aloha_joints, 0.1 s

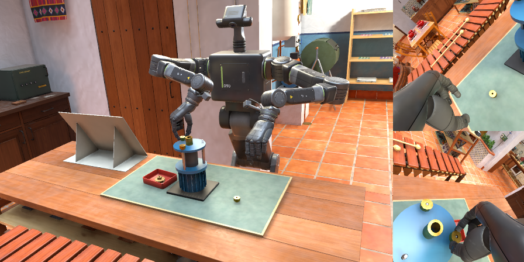R joints 102 9 -104 82 70 -95 116, 539 -42 1070, 0 1 -100, 72 -70 0, 9, tips 14 29 124, 15 62 125, 6 44 66, -10 40 58, -21 40 53. L joints 74 55 -74 95 64 -61 30, 556 267 1026, -1 0 -100, -97 23 1, 21, tips 15 -22 124, 15 -72 125, 7 -43 74, -10 -40 66, -21 -39 59. Torso joints 375. Base. Camera 1573 612 1519, -82 -47 -33, -47 88 -7
[1.294, 0.952, -1.285, 1.662, 1.116, -1.069, 0.516, 0.22, 0.015, -0.022, 0.124, 0.015, -0.072, 0.125, 0.007, -0.043, 0.074, -0.010, -0.040, 0.066, -0.021, -0.039, 0.059, 1.778, 0.162, -1.822, 1.433, 1.222, -1.663, 2.024, 0.09, 0.014, 0.029, 0.124, 0.015, 0.062, 0.125, 0.006, 0.044, 0.066, -0.010, 0.040, 0.058, -0.021, 0.040, 0.053, 0.375, 0.000, 0.000, 0.000]

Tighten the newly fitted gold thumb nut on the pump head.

[1.218, 0.870, -1.315, 1.591, 1.043, -0.971, 0.512, 0.22, 0.014, -0.021, 0.125, 0.015, -0.072, 0.126, 0.007, -0.043, 0.074, -0.010, -0.040, 0.066, -0.021, -0.039, 0.059, 1.738, -0.001, -1.815, 1.116, 1.368, -1.889, 2.325, 0.00, 0.017, 0.041, 0.121, 0.017, 0.053, 0.123, 0.006, 0.044, 0.064, -0.009, 0.041, 0.057, -0.021, 0.040, 0.053, 0.375, 0.000, 0.000, 0.000]
